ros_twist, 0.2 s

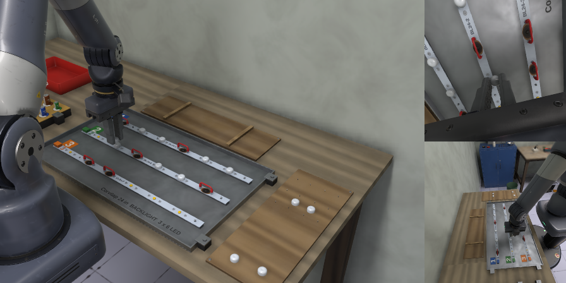R 404 147 47, 0 0 -100, -100 1 0, 16. Base. Camera -195 -599 640, 67 50 -55, 60 -80 1

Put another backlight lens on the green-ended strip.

twist: {linear: {x: 0.042, y: 0.230, z: -0.006}, angular: {x: 0.00, y: 0.00, z: 0.00}}
gripper: {position: 0.000}
cmd_vel: {linear: {x: 0.000, y: 0.000}, angular: {z: 0.00}}
